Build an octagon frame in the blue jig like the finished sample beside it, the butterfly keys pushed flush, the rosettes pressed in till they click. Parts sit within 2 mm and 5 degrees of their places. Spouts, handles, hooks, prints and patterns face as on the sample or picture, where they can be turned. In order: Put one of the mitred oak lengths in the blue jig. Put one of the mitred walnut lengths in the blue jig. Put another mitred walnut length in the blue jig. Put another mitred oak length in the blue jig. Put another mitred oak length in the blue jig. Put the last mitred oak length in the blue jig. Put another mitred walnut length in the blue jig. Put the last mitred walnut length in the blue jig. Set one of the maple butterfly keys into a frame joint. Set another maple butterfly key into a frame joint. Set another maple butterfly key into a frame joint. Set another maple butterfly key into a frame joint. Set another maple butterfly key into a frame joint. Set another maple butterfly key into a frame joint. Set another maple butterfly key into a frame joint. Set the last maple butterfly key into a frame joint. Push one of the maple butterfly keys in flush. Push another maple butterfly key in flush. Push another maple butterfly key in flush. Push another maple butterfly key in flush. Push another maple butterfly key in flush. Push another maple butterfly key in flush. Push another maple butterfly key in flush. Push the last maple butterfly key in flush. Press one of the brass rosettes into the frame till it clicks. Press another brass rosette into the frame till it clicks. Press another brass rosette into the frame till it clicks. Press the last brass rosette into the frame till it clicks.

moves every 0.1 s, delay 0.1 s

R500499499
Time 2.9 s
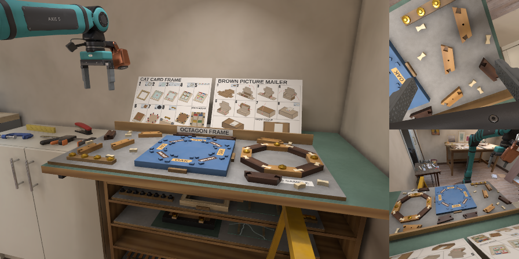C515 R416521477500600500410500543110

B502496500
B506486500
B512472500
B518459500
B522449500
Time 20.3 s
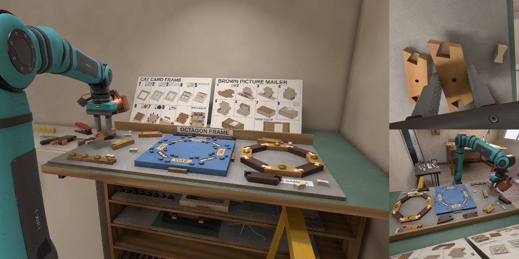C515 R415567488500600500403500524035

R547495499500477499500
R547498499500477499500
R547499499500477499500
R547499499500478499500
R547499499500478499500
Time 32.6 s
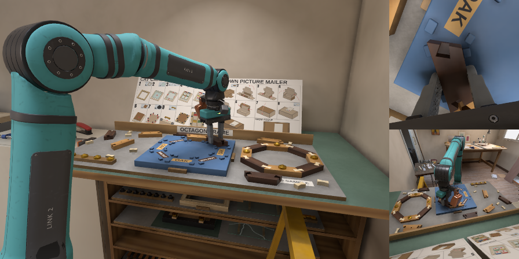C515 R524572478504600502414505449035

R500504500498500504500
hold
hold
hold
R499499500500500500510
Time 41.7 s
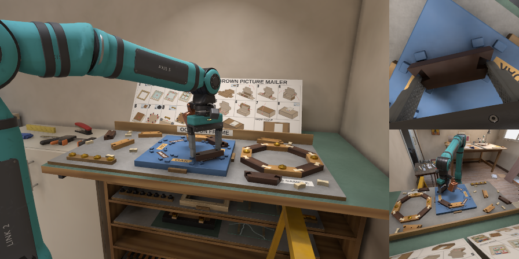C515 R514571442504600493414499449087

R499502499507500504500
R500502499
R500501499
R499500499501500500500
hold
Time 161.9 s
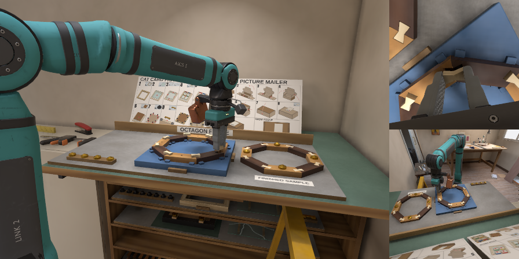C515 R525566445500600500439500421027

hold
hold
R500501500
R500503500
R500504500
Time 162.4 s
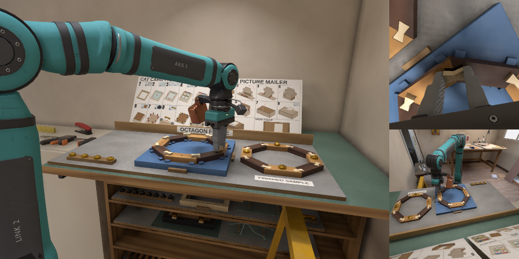C515 R525567445500600500439500421027

R499503499
R499503499
R499504499
R499505499
R499506499
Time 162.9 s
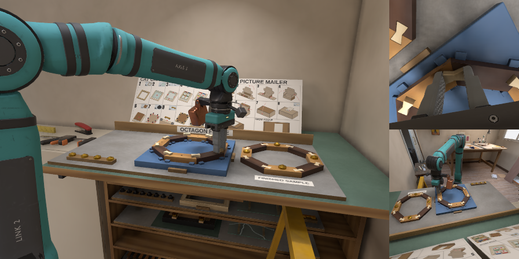C515 R525569445500600500439500421027

R499506499
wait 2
R499502500
R499500500500500501510
R499500500500500501509
R499499499
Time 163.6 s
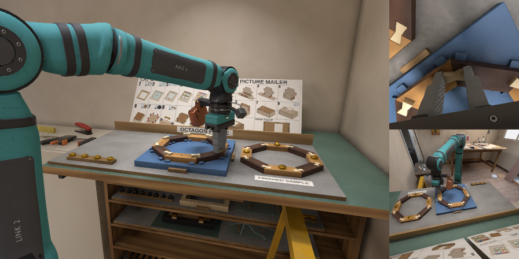C515 R525569445500600500439500421035

hold
hold
R499495499
R499492500
R499490500
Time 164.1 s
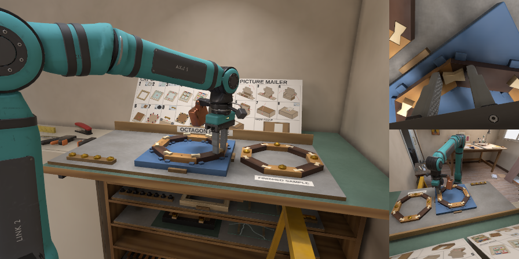C515 R525569445499600500439500421036

R499491500
R499493500
hold
hold
hold
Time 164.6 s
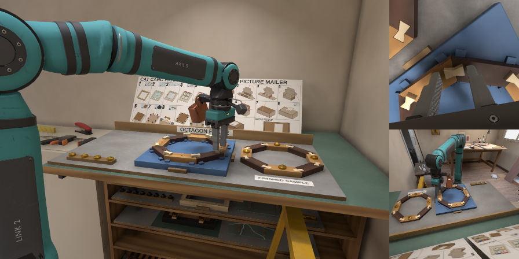C515 R525566445499600500439500421036

R499499500500500499464
hold
hold
R499498499
R499500499
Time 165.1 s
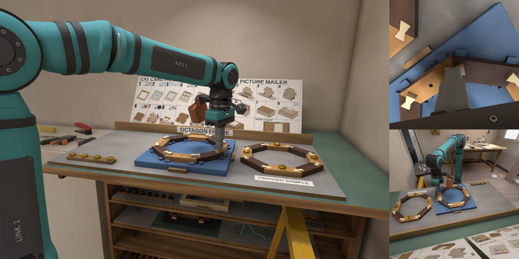C515 R525566445500600500439500421000

R499503499
R499508499
R499511499
R499512499
R499514500
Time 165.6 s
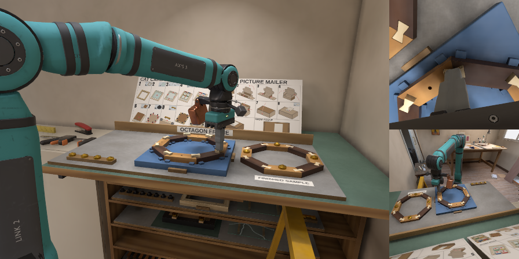C515 R525568445500600500439500421000

R499515500
R499514500
R499513500
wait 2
R499505499
R499497500
R501492505
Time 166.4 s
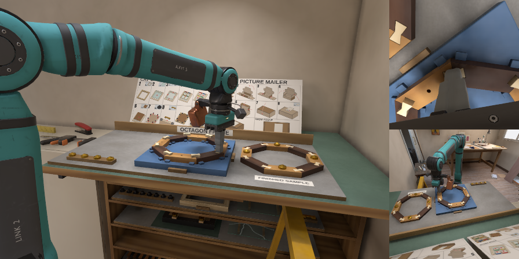C515 R525569445500600500439500421000

R502487512
R505487523
R508489533
R511494541
R511497542
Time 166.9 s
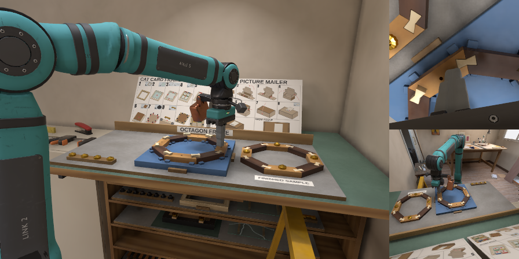C515 R526566452500600500439500421000

R508500535
R506501526
R503501515
R501502508
R500503502
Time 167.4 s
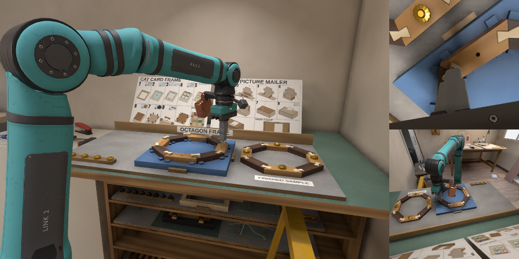C515 R530566467500600500439500421000

R499505500
R499508499
R499510500
R499513500
R499516500
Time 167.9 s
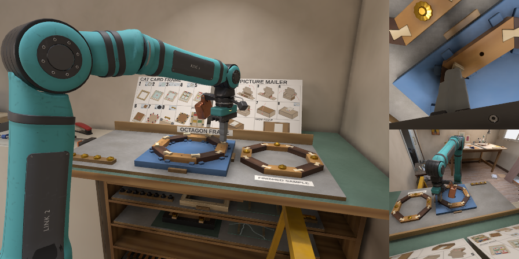C515 R530567468500600500439500421000

R499516500
R499514500
hold
hold
R499505500
R499497501
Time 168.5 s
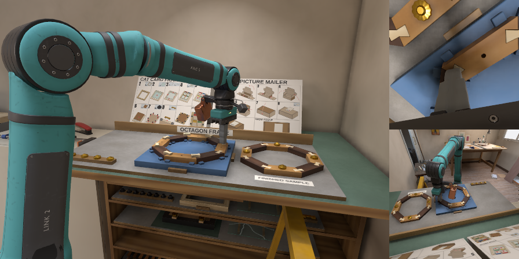C515 R530569468500600500439500421000

R496492505
R492487510
R486486520
R481489529
R478494537
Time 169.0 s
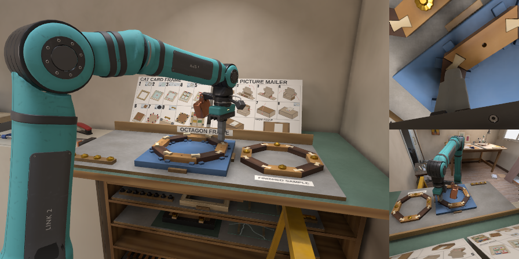C515 R528566471500600500439500421000

R477497537
R480499532
R485501523
R491501513
R495501506
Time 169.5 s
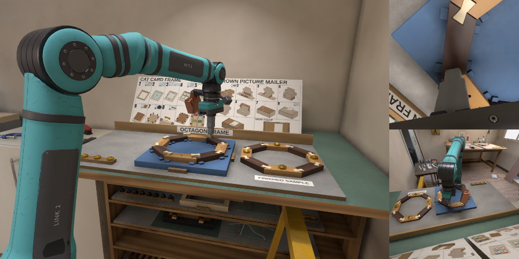C515 R519566486500600500439500421000

R498503502
R499505500
R500508500
R500511499
R500513499
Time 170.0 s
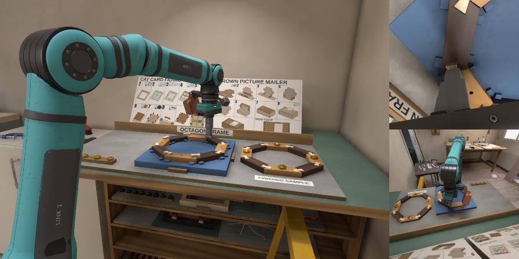C515 R518567488500600500439500421000

R500516500
R499515500
R499514500
hold
hold
R499505499
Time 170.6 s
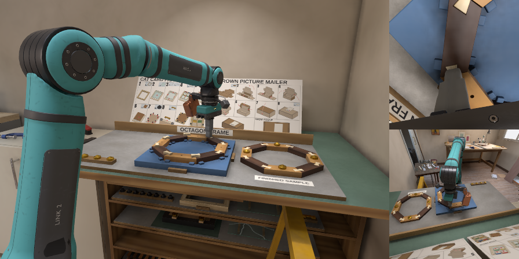C515 R518569488500600500439500421000

R499497500
R494492501
R487487503
R474486505
R464489508
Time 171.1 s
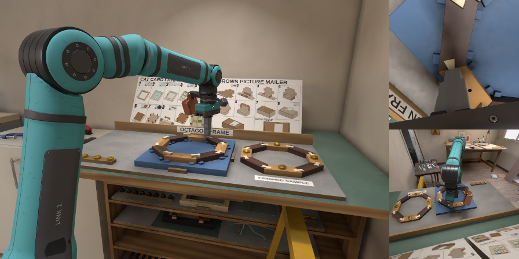C515 R516567489500600500439500421000

R457494510
R457497510
R464500509
R473501507
R484501504
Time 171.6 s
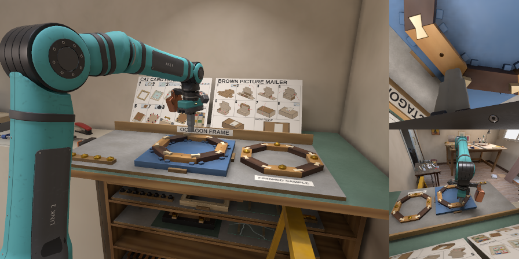C515 R499566493500600500439500421000

R491502501
R497503500
R499505499
R500508499
R500510499
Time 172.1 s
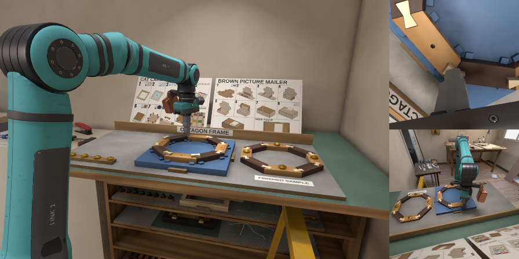C515 R496567493500600500439500421000

R500513499
R500514500
R499514500
R499513500
hold
hold
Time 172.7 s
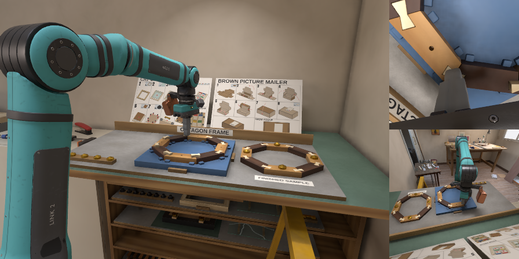C515 R496569493501600500439501421000

R499505499
R499497499
R494492497
R488487493
R477486486
R468489480
